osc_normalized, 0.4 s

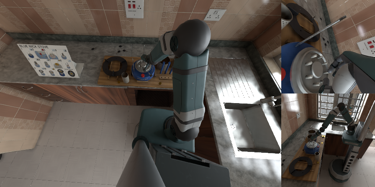R 572 252 164, 29 -18 -94, 66 75 6, 8, tips 18 30 106, 18 64 107, 7 43 74. Base. Head 12 67. Camera -3 185 831, 38 8 -92, 20 -98 0

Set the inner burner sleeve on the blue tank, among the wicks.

[0.004, 0.055, 0.075, -0.001, -0.001, 0.030, 0.82, 0.000, 0.000, 0.000, 0.000, 0.000, 0.000, 0.000, 0.000, 0.000, 0.000, 0.000, 0.000, 0.000, 0.000]
